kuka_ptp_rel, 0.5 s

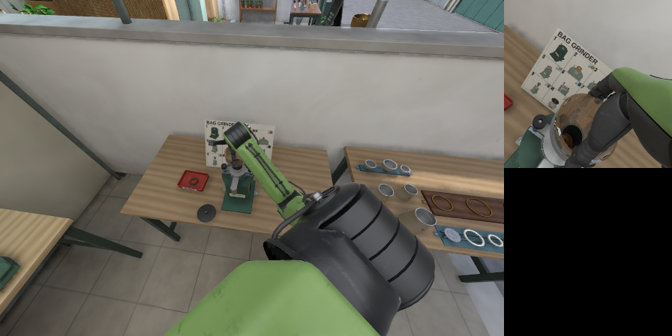R joints 16 21 112 -97 40, 530 -306 349, 5 5 -100, 78 -63 1, 96, tips 15 -12 123, 21 103 125, 4 100 126, -12 96 122. Torso joints 887. Base. Head -40 53. Camera 107 -48 893, 46 -39 -80, -64 -77 0

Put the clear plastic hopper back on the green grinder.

PTP_REL {A1 1.21, A2 0.13, A3 1.05, A4 -2.36, A5 -0.01}
SET_thumb({thumb_x 0.1, thumb_y -10.2, thumb_z -5.1})
SET_index({index_x 0.3, index_y 13.7, index_z -6.5})
SET_middle({middle_x 0.0, middle_y 11.9, middle_z -3.0})
SET_ring({ring_x -0.2, ring_y 15.8, ring_z -2.3})
